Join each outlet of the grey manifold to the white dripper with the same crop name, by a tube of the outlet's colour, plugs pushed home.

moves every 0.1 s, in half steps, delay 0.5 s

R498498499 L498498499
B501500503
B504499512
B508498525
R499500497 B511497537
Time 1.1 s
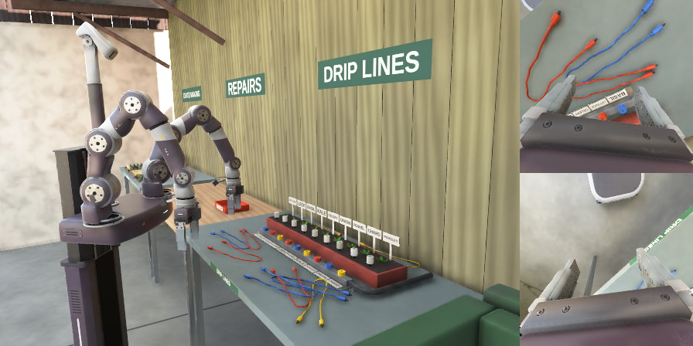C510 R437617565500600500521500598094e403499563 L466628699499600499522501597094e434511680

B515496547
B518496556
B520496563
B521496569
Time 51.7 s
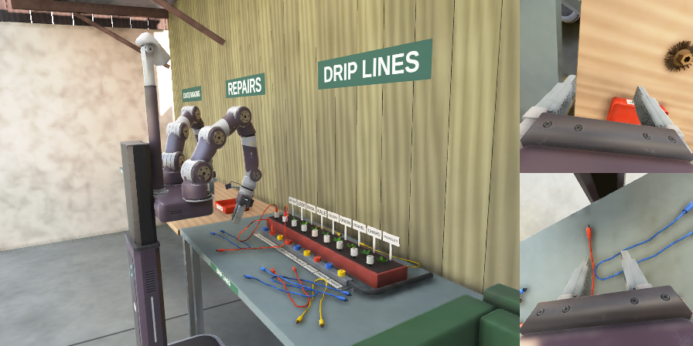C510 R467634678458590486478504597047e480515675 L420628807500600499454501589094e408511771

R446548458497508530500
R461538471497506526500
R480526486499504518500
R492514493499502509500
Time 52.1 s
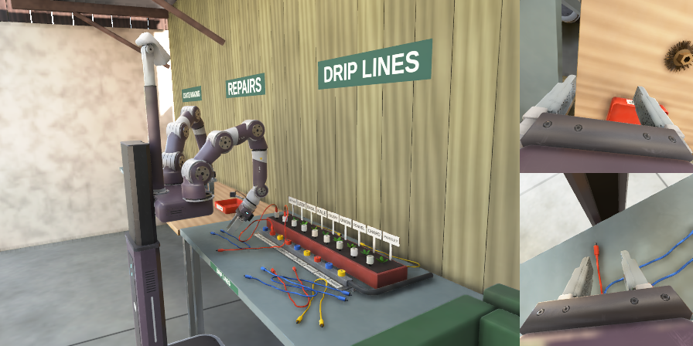C510 R460643670435575488484502599047e493531674 L420628807500600499454501589094e408511771

hold
hold
hold
R508510502500498500478
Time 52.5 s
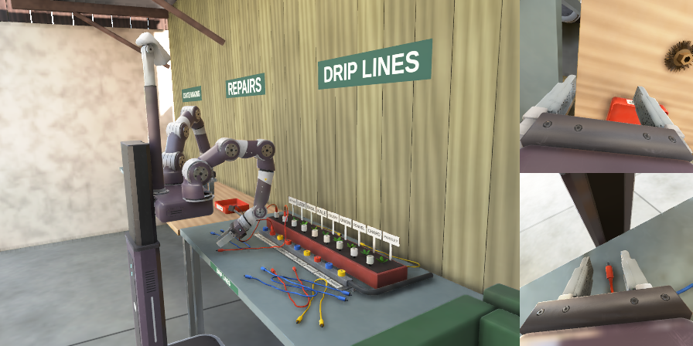C510 R449653662418557491490501599047e503552669 L421627807500600499454501589094e408511771

R515520506
R510522503500498500500
R503518499
R498512499
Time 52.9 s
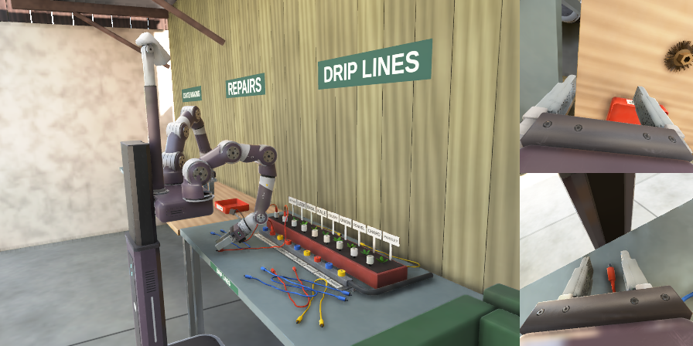C510 R448655661416553491491501600047e504556668 L420628807500600499454501589094e408511771

hold
R498504499501500498475
hold
hold
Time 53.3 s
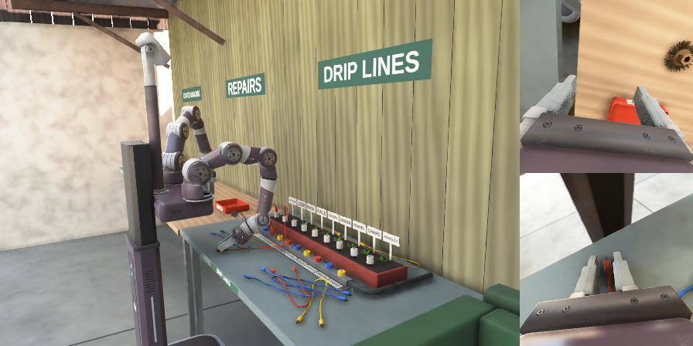C510 R450659662416553490489501599025e505560669 L421628807500600499454501589094e408511771

hold
hold
hold
R500494496500494488500
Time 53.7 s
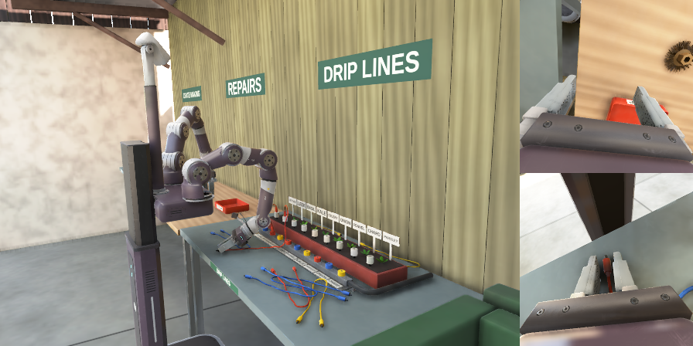C510 R450660663415553491489501599016e505561670 L420628807500600499454501589094e408511771

R500482496501490478500
R505472496502488471500
R511468497504486468500
R517468498507484467500
R523470497507486467500
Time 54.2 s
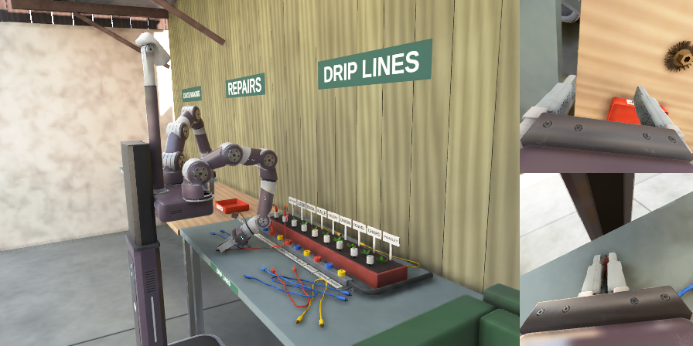C510 R450660663415553491489500599011e505561670 L420628807500600499454501589094e408511771

R530472496507488467500
R535472495507488467500
R542474494508488466500
R550476494510490467500
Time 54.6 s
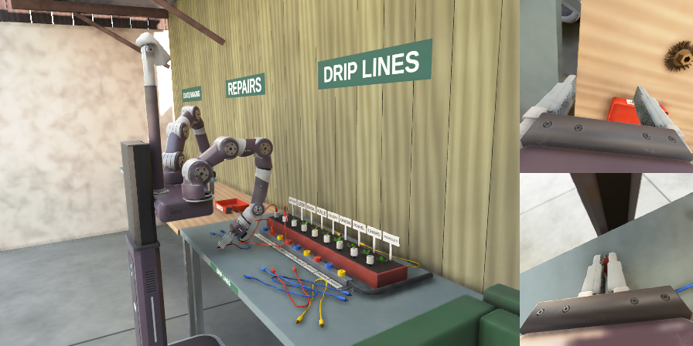C510 R452655662430569485480502598011e499546673 L420628807500600499454501589094e408511771

R557478493510494467500
R563478495509496464500
R568482493508496466500
R572486495510498467500
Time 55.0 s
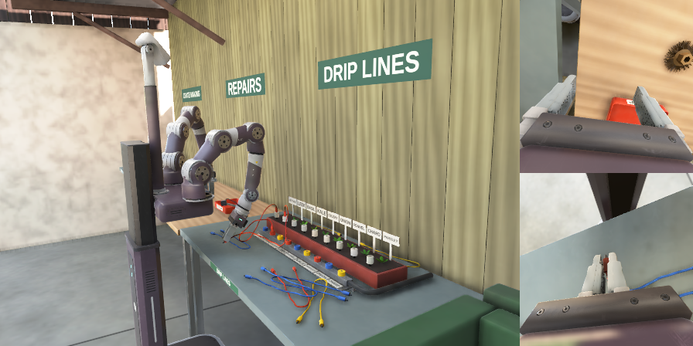C510 R458648662451586484471502596011e491530673 L420628807500600499454501589094e408511771

R578486496512498468500
R586486494511498465500
R594490494512500463500
R598494494512500463500
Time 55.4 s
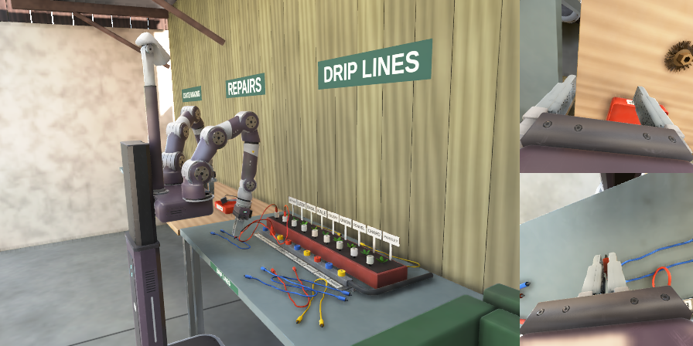C510 R471643661477597489466503594011e485518667 L420628807500600499453501589094e408511771

R602500494513498466500
R602506494513496466500
R597514496513492466500
R585520496514490467500e498558476 Le502500501
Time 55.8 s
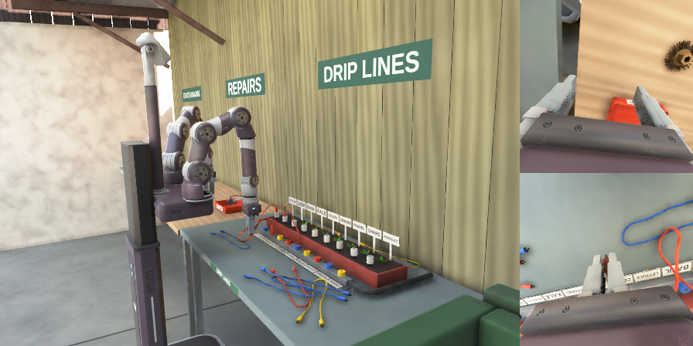C510 R489640661502600498465503594011e476515656 L420628807500600499454501589094e408511771

R562520496514490471500
R536520498510490478500
R515514497506492490500e512524491
R505506496502496497500e512508495
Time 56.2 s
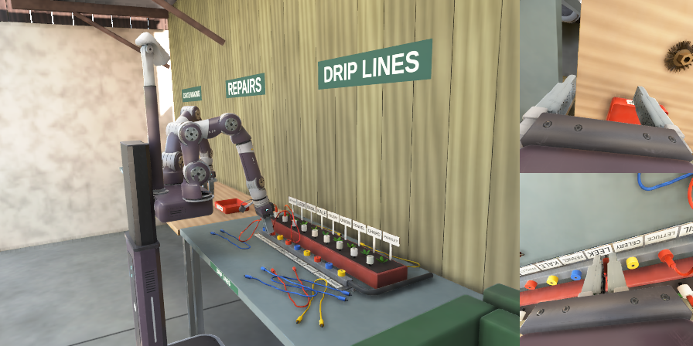C510 R510641660527596508464502593011e469522648 L420628807500600499454501589094e408511771

Re505502499
hold
R498498499
R501498503504500498500
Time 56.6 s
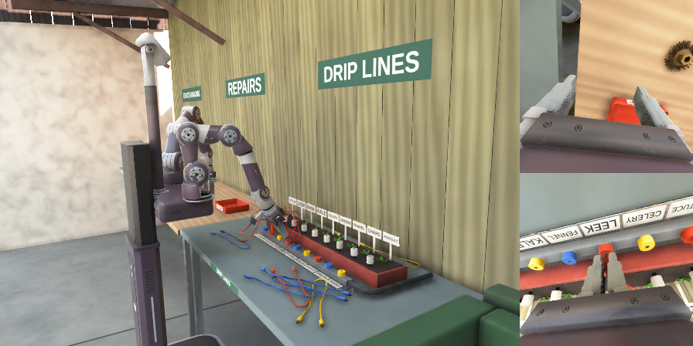C510 R525646660545587521457501590011e470533644 L421628807500600499454501589094e408511771

R506500506505500496500e512502500
R505502503504500498500e515500502 Le499498502
Re512500500 Le498500499
R498504499
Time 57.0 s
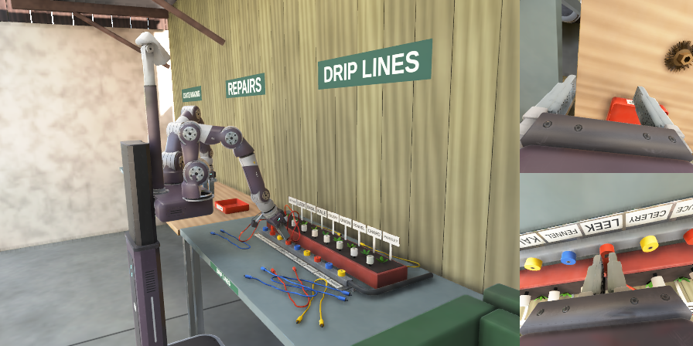C510 R525647660546586522456500590011e471534643 L421628807500600499454501589094e408511772

R498504499e509504501 Le498500499
R497508498e511506501
R497512498e515506502 Le498500499
R497510498499500502500
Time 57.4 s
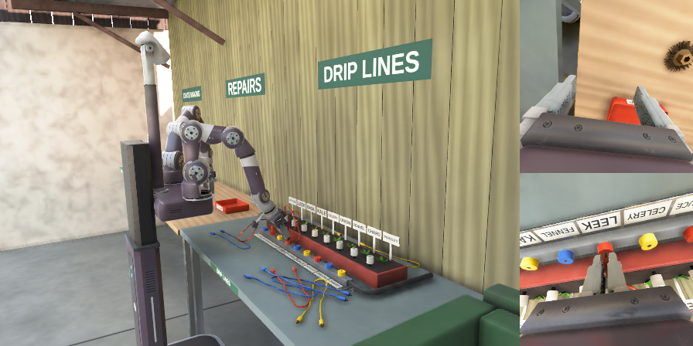C510 R526647661547585524456499590011e473534643 L420627807500600499454501589094e408511772

hold
hold
R497514498500500504500
R494520499
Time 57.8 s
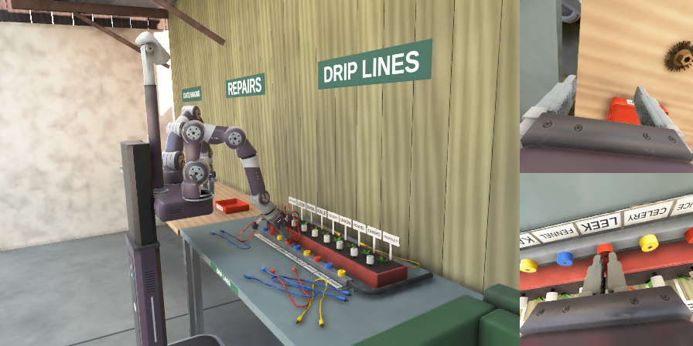C510 R526648661548584525456499590011e475534643 L420628806500600499454501589094e408511772

R494524499499500506500e518512505 Le498500499
R494526499e520514505
R492520498e513510505
Re510512503
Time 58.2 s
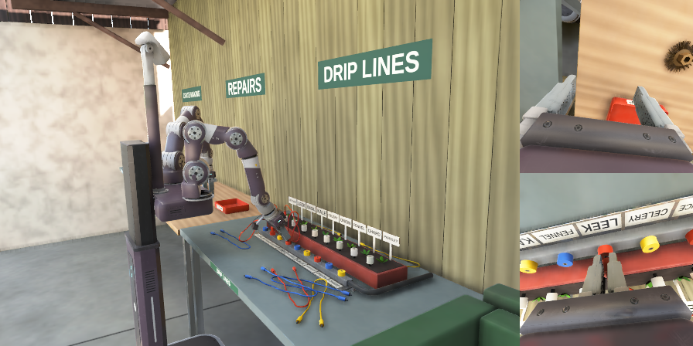C510 R526648661548584524456499590011e476535644 L420628807500600499454501589094e408511772

hold
hold
R494512499500500504500
R497504498501500503500
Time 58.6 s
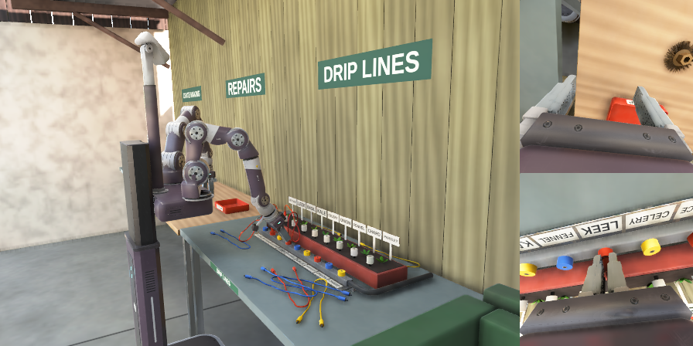C510 R526650661548584524456499590011e478536644 L420627807500600499454501589094e408511772

R498498499502500501500
R498496499
R498498499
R498500499500500500521
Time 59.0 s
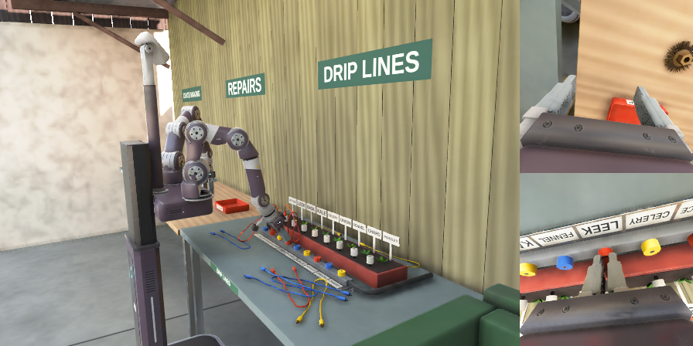C510 R526650661548584524456499590011e478536644 L420628807500600499454501589094e408511772

hold
hold
hold
hold
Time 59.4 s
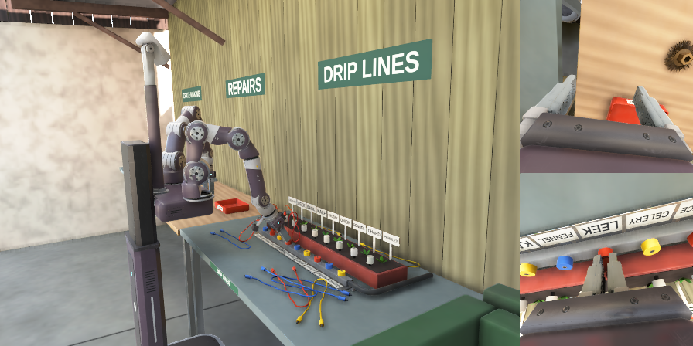C510 R526650661548584525456499590011e478535644 L421627807500600499454501589094e408511771

hold
hold
hold
R490468497495506504500
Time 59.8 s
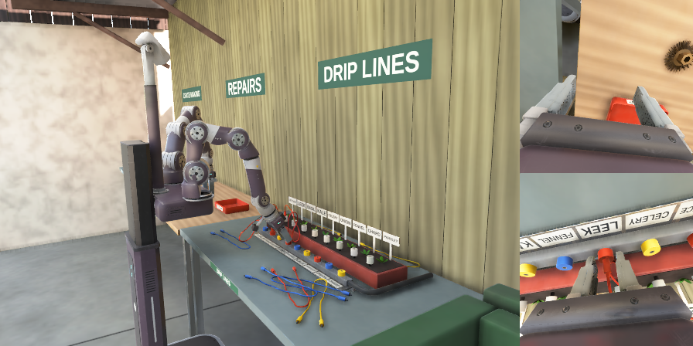C510 R526650661548585525456499590032e478535644 L421627807500600499454501589094e408511772

R480438495490514510500
R463420500489518515500
R449416505493520521500
R437418513496522528500
R431428520498522531500
R421440529500520532500
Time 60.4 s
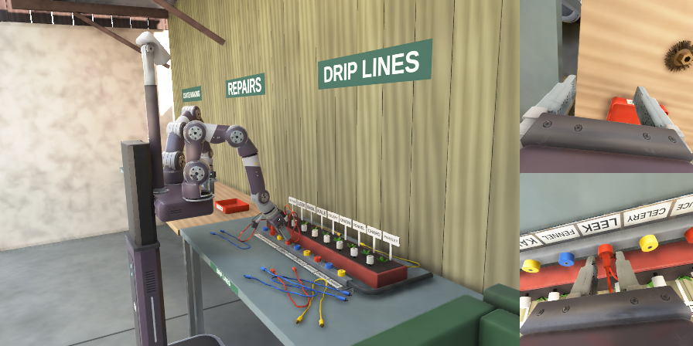C510 R525645661546586521459500591032e476533644 L421627807499600499454501589094e408511772

R415452536500516532515
R406460543498512531500
R401468547496508532500
R401480552494506531500
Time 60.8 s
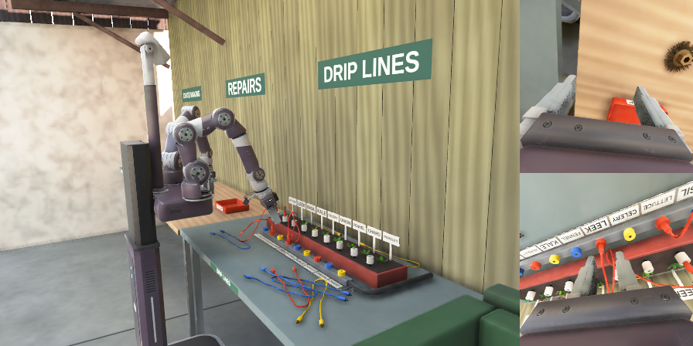C510 R513627663534594510474499596032e463515647 L420627807500600499453501589094e408511772

R404490556492504530500
R407500558492504530500
R408506560494506531500
R409514563496508532500
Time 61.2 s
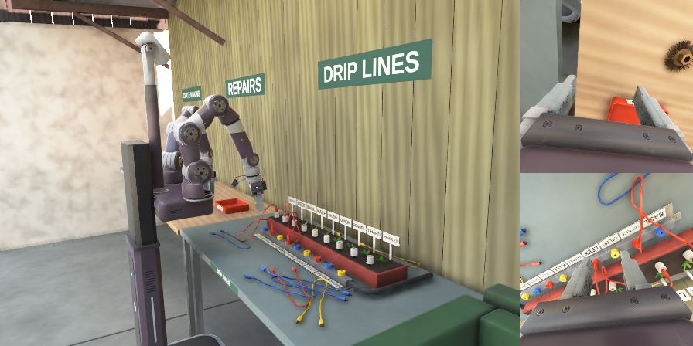C510 R495617671513599505486497599047e456502650 L421628807500600499454501589094e408511772

R413520563497512533500
R418528563497516533500
R423532562500520532500
R431536560501522531500
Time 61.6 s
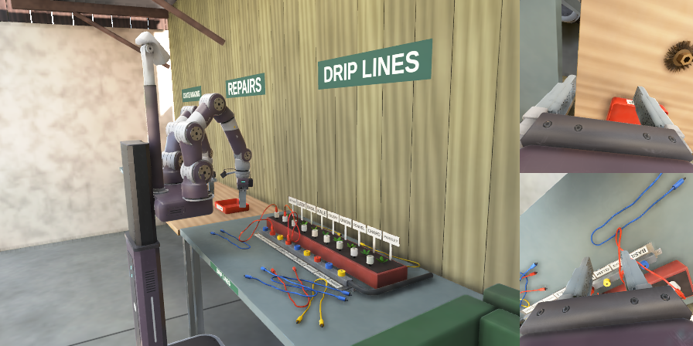C510 R474616683492600498490501599047e453500656 L420627807500600499454501589094e408511772

R440538556504524530500
R448540551505528528500
R454542545506528526500
R461544540509528524500
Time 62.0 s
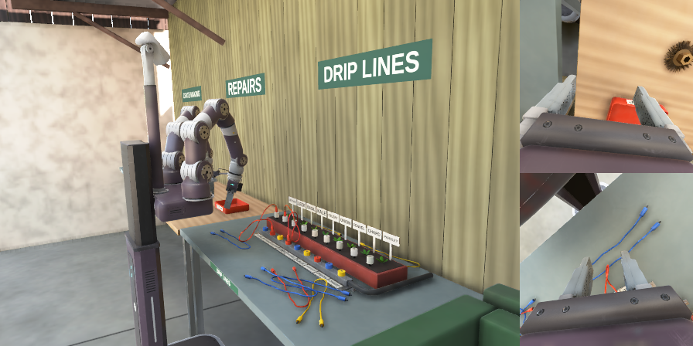C510 R456621698470595496500504600047e455505668 L420628807500600499454501589094e408511771

R467544537510530522500
R472544532509530521500e525552537 Le498500499
R477546528510532519500e524554534
R482548524512532519500
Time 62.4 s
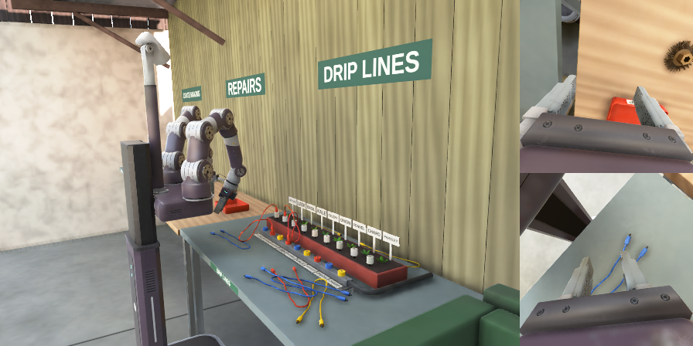C510 R443630710450587504518505598047e458516680 L420628807500600499454501589094e408511771

R485546519513532517500
R490544513513532514500
R493544508514532512500
R497538505513528510500
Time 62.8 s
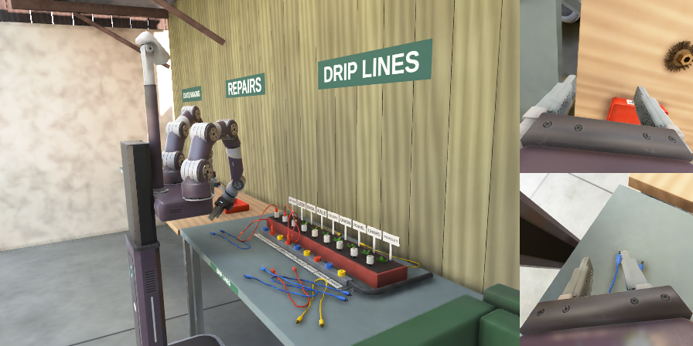C510 R436640718439577520537505593047e462528688 L420627807500600499454501589094e408511771

R500528500508520507500
R499514497505512503500
hold
hold
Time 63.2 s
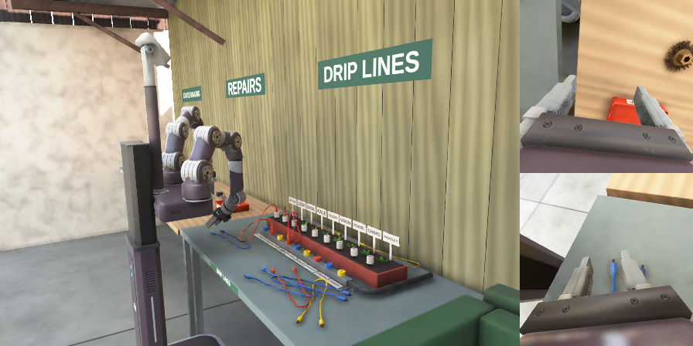C510 R433651722438567541557503582047e466542691 L420627807500600499454501589094e408511771

hold
R504510500500496500478
R508522502500494500500
R504524500500496500500
